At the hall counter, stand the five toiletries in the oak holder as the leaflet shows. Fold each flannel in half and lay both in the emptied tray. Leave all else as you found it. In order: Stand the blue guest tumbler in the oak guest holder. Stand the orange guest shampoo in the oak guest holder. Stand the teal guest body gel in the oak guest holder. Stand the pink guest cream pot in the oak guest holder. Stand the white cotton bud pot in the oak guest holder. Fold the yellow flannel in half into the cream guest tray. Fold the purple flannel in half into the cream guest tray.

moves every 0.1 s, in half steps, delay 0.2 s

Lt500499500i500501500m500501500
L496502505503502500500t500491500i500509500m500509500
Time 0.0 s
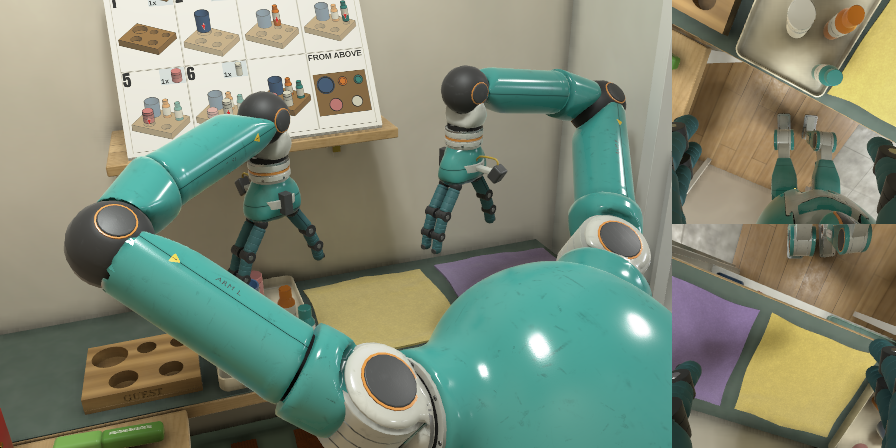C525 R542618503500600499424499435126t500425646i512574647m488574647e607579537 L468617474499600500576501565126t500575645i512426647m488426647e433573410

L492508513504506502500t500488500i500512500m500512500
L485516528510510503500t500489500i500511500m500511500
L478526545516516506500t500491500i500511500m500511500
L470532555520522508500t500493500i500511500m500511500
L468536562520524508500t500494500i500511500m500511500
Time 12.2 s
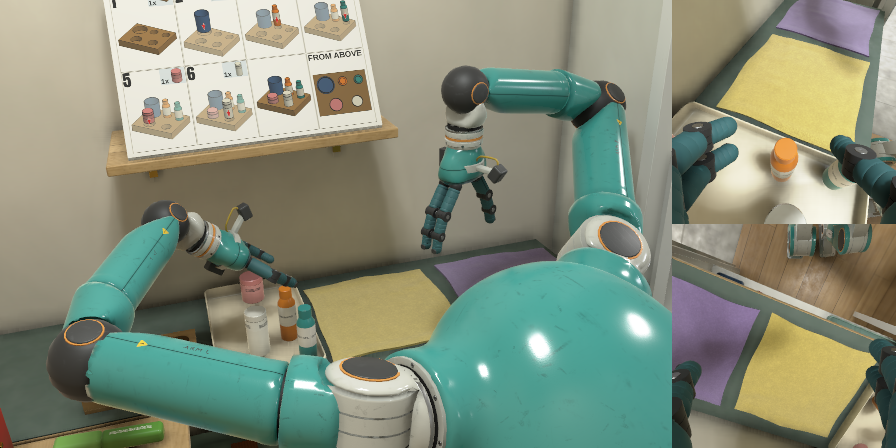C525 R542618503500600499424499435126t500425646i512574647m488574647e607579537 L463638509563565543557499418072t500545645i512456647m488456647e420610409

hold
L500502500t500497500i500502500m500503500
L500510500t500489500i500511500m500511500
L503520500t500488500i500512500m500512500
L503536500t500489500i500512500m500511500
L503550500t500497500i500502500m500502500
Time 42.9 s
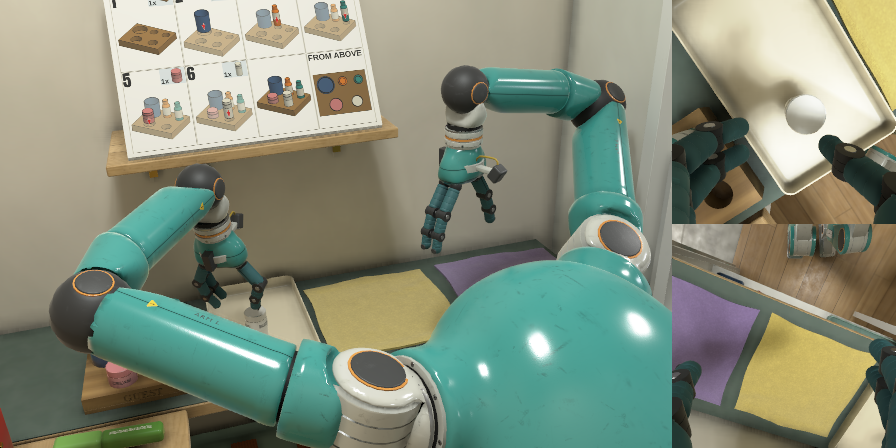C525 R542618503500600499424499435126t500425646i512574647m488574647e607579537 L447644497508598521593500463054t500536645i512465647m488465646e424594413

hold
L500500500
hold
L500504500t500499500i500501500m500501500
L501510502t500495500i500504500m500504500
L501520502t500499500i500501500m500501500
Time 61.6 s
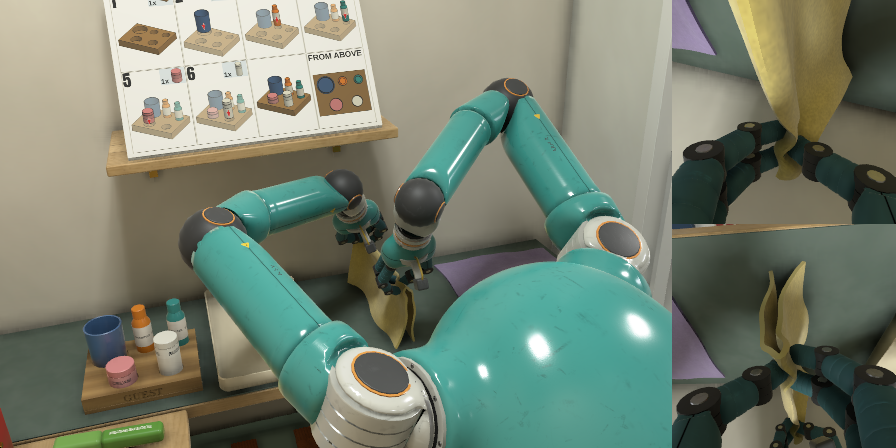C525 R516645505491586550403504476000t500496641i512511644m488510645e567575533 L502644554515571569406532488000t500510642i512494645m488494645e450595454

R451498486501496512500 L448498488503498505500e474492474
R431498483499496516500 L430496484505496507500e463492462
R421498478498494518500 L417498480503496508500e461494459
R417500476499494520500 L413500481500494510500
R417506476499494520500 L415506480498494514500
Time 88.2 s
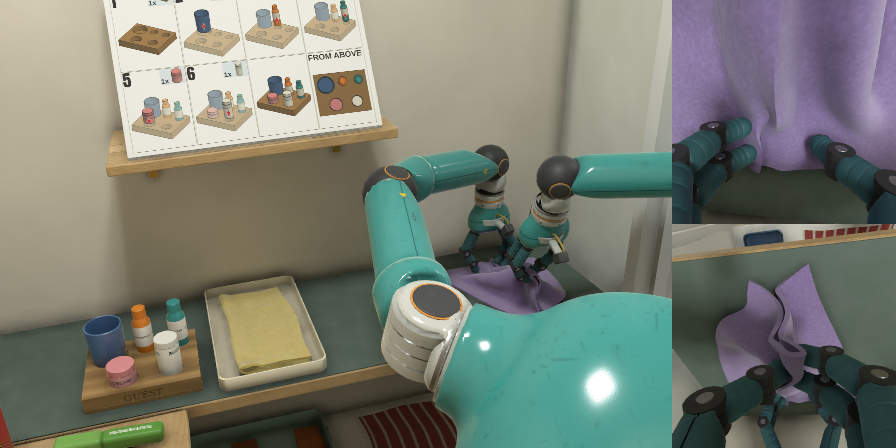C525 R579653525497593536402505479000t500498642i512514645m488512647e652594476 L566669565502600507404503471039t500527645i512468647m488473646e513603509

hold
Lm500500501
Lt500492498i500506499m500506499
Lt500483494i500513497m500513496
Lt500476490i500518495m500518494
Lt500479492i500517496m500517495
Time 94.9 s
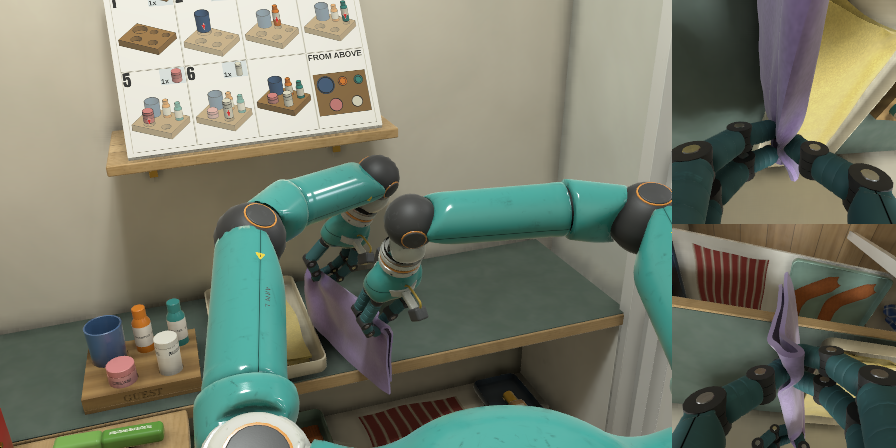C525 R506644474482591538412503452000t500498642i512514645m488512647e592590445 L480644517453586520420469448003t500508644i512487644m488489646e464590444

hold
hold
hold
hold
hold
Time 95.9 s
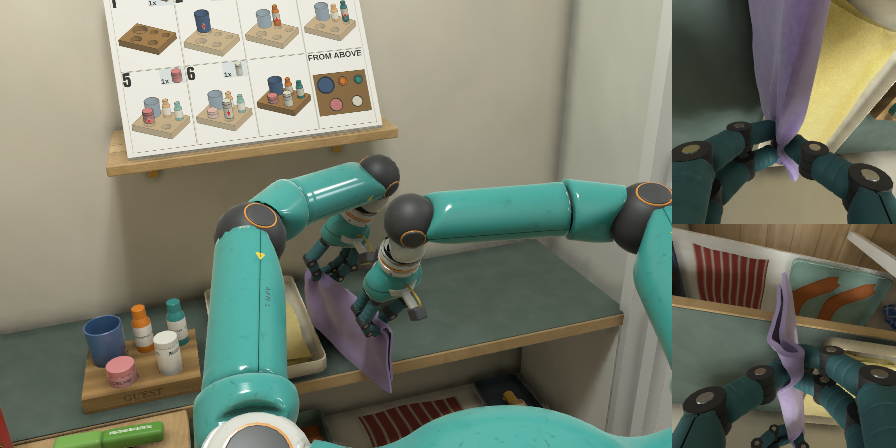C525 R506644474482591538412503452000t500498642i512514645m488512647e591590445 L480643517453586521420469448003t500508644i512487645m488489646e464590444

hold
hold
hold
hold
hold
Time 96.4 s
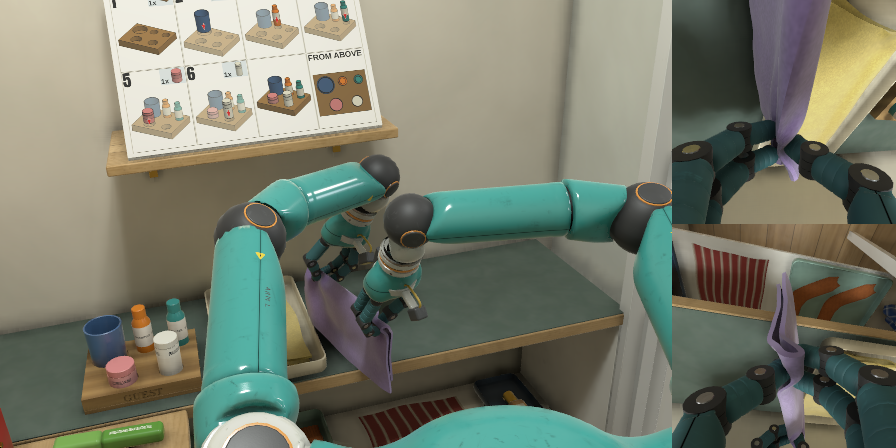C525 R506644474482591538412503452000t500498642i512514645m488512647e591590445 L480643517453586521420469448002t500508644i512487645m488489646e464590444

hold
R491500504502502503500 L491500509503504500500
R478498513506504508500 L482498520507506500500
R455496527512508514500 L468496535514512500500
R435494536517510520500 L456494548523518501500
R427496542519512523500 L447496557526520501500
R424500544520512525500 L447498557526520501500
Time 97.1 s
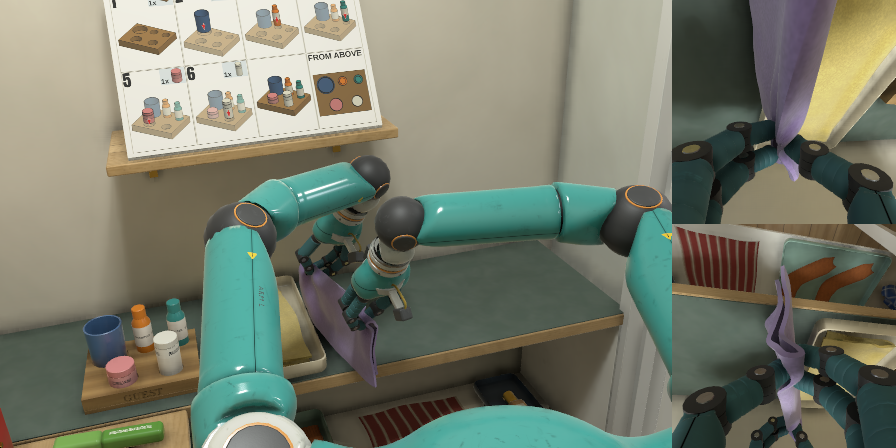C525 R497643480476585546410498457000t500498642i512514645m488512647e586592446 L474642524455583534416473453002t500508644i512487645m488489646e458589443

R424504544520512525500e448518500 L448502559526520501500
R425508543520510525500e446522499 L449506556527522500500
R428514536516510523500e447528498 L447512550523520498500
R431520527511508519500i500488495 L448518541515516497500
R439528511500502514500 L450526523501510492500
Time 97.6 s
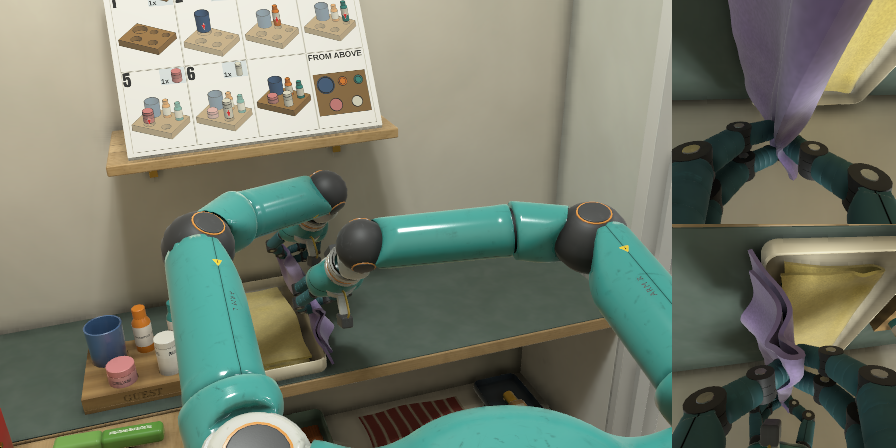C525 R479644492466571561408486464000t500498642i512514645m488512647e575597446 L462642538462573557409481463002t500507643i512487645m488489646e448591441

R449536497491496509500 L451534503491506487500i500514494
R455538488485494506500 L452536495486504483500
R454538484483494504500 L453538492484502484500
R454540486483494504500 L453540492484502484500t500481489
R454540486483494504500 L454540494484502484500
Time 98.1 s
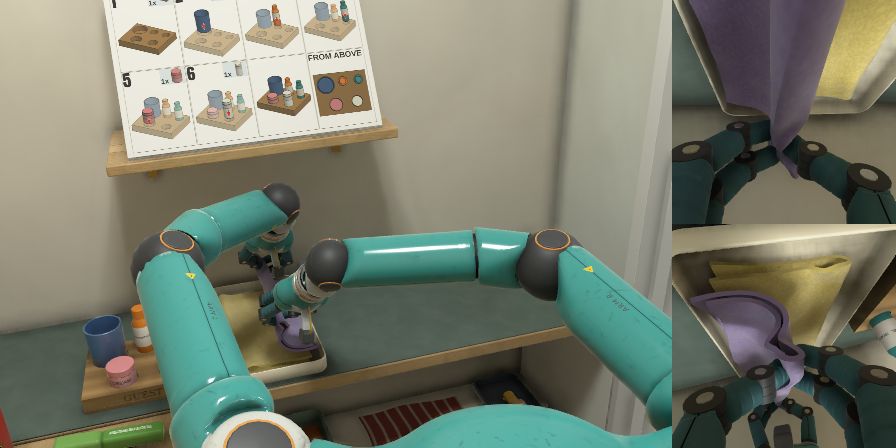C525 R463653493459572556409475466000t500498642i512514645m488512647e560607444 L448652540475580555405490471001t500506643i512487645m488490646e437597439

R456538487483494504500 L454536494484502484500
R459534487486494505500 L460534492485502486500
R470526489490496503500 L471526494487502489500
R480516492492498503500 L483518497493500493500
R491508494 L494508499497500495500
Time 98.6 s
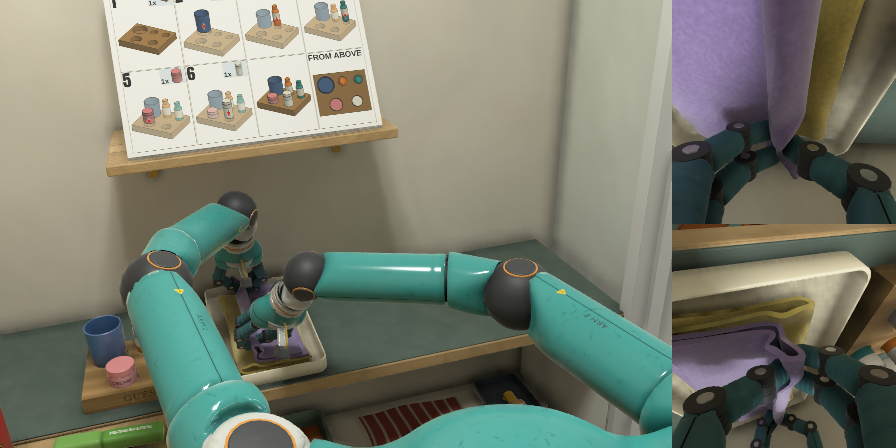C525 R453662490454577545412468466000t500498642i512514645m488512647e552614441 L437661538485589544404497473000t500506643i512487645m488490646e433603438

hold
L501500502
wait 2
R498502497t500517490 L500500500i500514494
R495500496t500508495i500493497m500486493 L497498500500500500500t500490494i500509497m500510495
R488496494t500491501i500502500m500500498 L492496499t500506500i500498500m500497499
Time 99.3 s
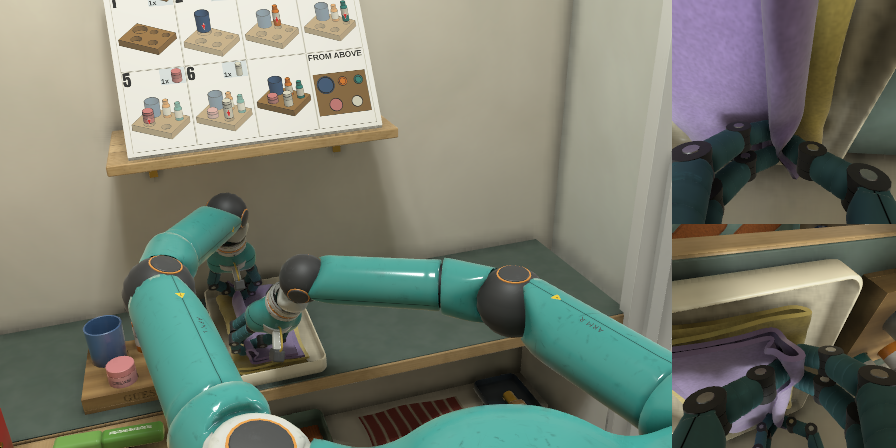C525 R451664490453577543412466466000t500498642i512514645m488512647e549616440 L436662537488590542403499474000t500506643i512487645m488490646e433605439

R481492491501500502500t500479503i500509502m500510499 L485490496503500500500t500517503i500491502m500488501
R475484489502500503500t500478503i500510502m500512500 L478482493508500501500t500519503i500489502m500486501
R473474490505500507500t500480502i500509502m500512500 L474474491511500502500t500516502i500489501m500488501
R476460490507500510500t500492501i500504501m500506501e495476496 L477460489515500504500t500507500i500495500m500494500
R482448486510500510500t500499500i500501500m500502500 L484446484520500503500t500501500i500499500e456466458
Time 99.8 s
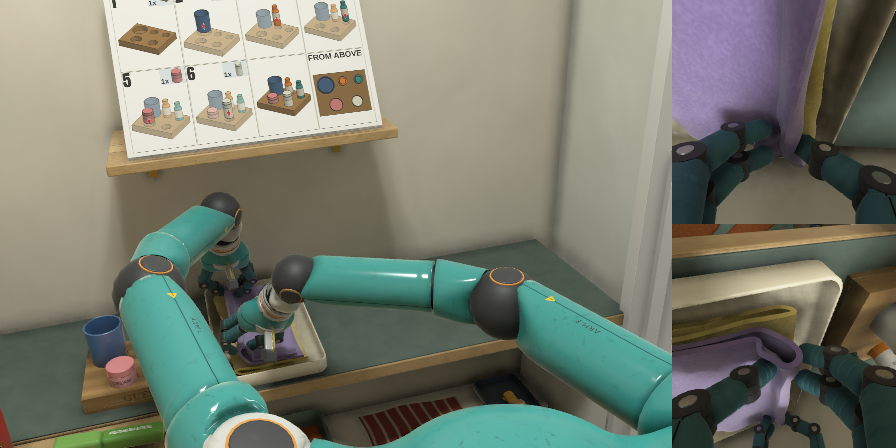C525 R447662488452577543413465466020t500482645i512520646m488518646e546615438 L432660537487589545403499474020t500519645i512480646m488482646e430604437

R490444465509498509500 L491442463517500503500e449458445
R496448442505498507500m500499500 L494446440511500502500
R500458427t500501500 L496456425
R501462421 L498460421
R500472431 L500468431
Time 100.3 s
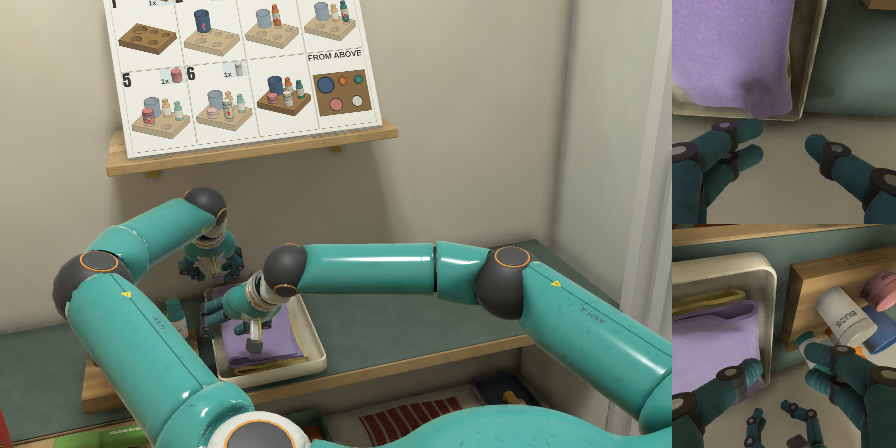C525 R443647478446569548416460463032t500475645i512523646m488524647e549605439 L428646526484581557404500474032t500525645i512476647m488476646e414594420

R501478450 L500476448498500501500
R500488473 L500488473
hold
hold
R500502500
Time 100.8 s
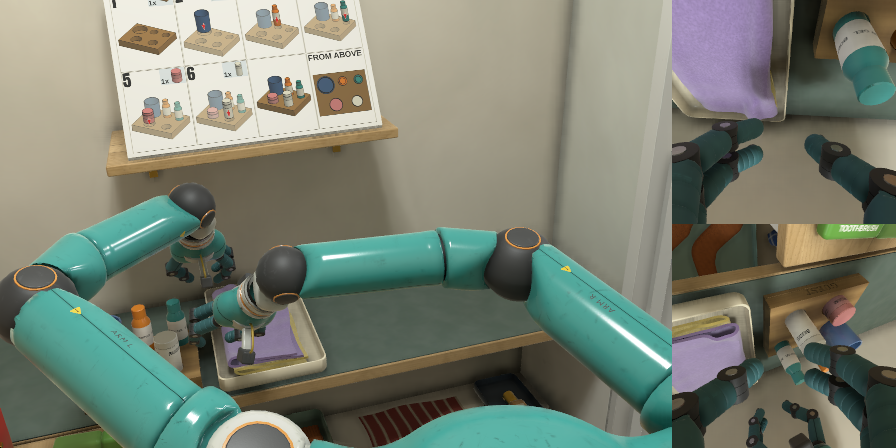C525 R443641465446569548416460463031t500475645i512523646m488524647e550601438 L428639513484580557404500474031t500525645i512476647m488476646e408592411

hold
hold
R500500500
hold
hold
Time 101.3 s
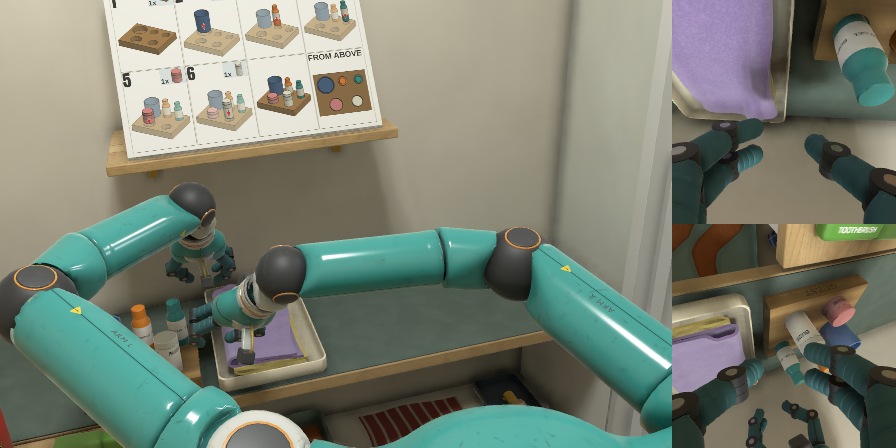C525 R443641465446569548416460463031t500475645i512523646m488524647e550601438 L428640513484581557404500474031t500525645i512476647m488476646e408592411

hold
hold
hold
hold
hold
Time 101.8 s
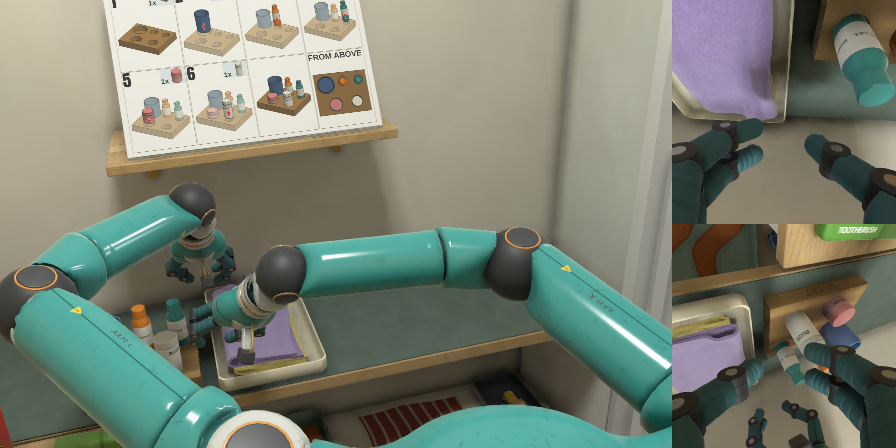C525 R443641465446569548416460463031t500475645i512523646m488524647e550601438 L428640513484581557404500474031t500525645i512476647m488476646e408592411

done
